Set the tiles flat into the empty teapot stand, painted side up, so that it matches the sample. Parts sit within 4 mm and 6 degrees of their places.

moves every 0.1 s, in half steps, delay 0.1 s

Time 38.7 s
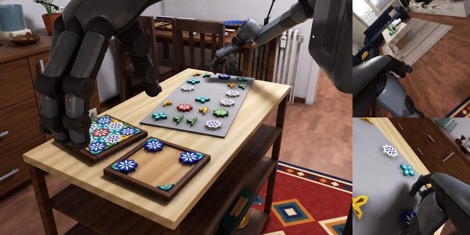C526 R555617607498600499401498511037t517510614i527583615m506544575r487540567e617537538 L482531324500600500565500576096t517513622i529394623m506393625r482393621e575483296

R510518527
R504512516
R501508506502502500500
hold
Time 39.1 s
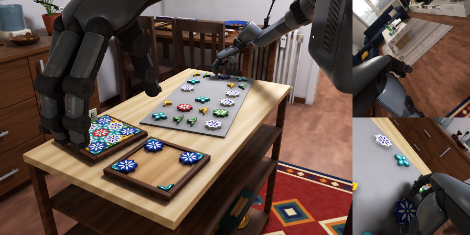C526 R556620611498600500401499513037t517510614i527583615m506544575r487540567e613541537 L482531324500600500565500576096t517513622i529394623m506393625r482393621e575483296

hold
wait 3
R502504502
hold
hold
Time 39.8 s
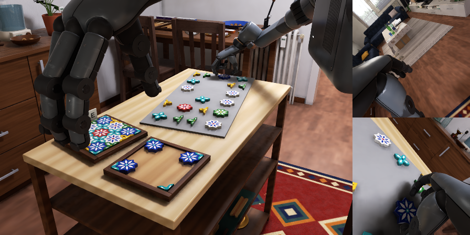C526 R556620611499600500401499514037t517510614i527583615m506544575r487540567e613541537 L482531324500600500565500576096t517513622i529394623m506393625r482393621e575483296

hold
R501514504500498500500t500505494i500495493
R499526506500496500500
R497522504500496500500t500505495i500496495
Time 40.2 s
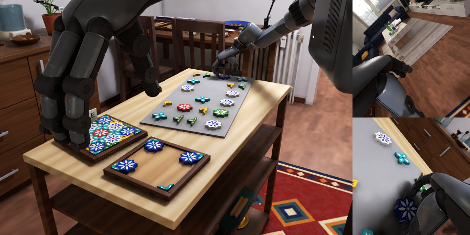C526 R557621612499600500401499513032t517513611i527579611m506544575r487540567e612542537 L482531323500600500565500576096t517513622i529394623m506393625r482393621e575483296

R498510502t500505498i499496499
Ri499495500
Rt500505500i499495500
Rt500501500i500499500
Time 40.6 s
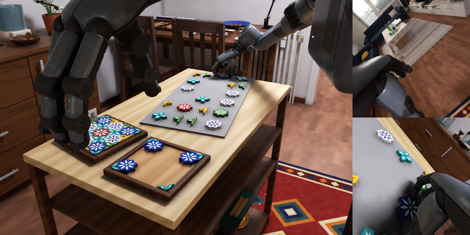C526 R556623612499600500401499512026t517517608i527575609m506544575r487540567e608545537 L482531323500600500565500576096t517513622i529394623m506393625r482393621e575483296

R500500502t501504499i500497498m500500498r500500499
R498490500t501506499i500495498m500500497r500500497
R496480497500498500500t501506499i500494498m500500497
R488472485500494500500t501507498i500493498m500500497r500500497 L502502498
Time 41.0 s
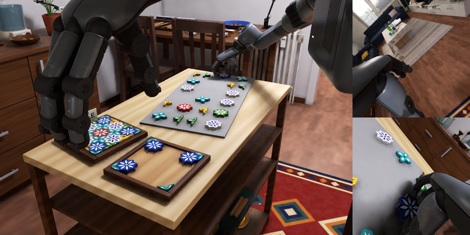C526 R556621611499600500401499511026t517517608i527575609m506544572r487540564e610542537 L482531324500600500565500576096t517513622i529394623m506393625r482393621e575483296

R476468471500490500500m500500497r500500497
R457470447498484500500m500500497r500500497
R442472429498478500500m500500497r500500497
R430466413500470500500
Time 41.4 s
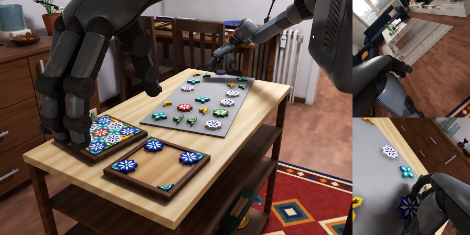C526 R549615603499600500400499502026t517517608i527575609m506544569r487540561e616536538 L482531323500600500565500576096t517513622i529394623m506393625r482393621e576483296

R420462400500466500500m500500497r500501497
R417474392498466500500
R419492392498466500500m500500497e483490506
R421502394498464500500t501507499m500501498r500501499
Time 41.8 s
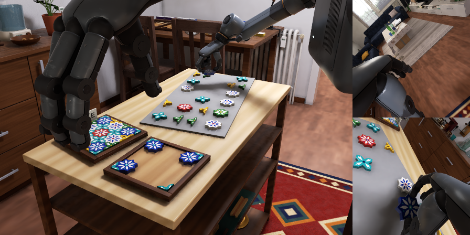C526 R532608581499600500402499478026t517517608i527575609m506544565r487541558e617526540 L482531323500600500565500576096t517513622i529394623m506393625r482393621e576483296

R423502395498464502500
R427502395498466502500
R431502392500466500500 L500502500
R435500392500466500500
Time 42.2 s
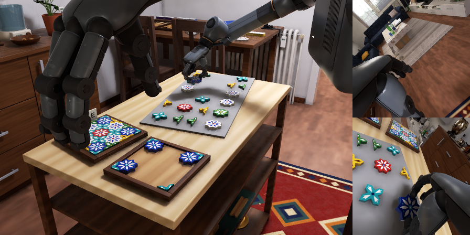C526 R514608556499600500413499451026t517517608i527575609m506545564r487542557e609529541 L482531324500600500565500576096t517513622i529394623m506393625r482393621e575483296

R437500389498466500500
R443502389498466500500
R447502388500466500500
R450502388500466500500
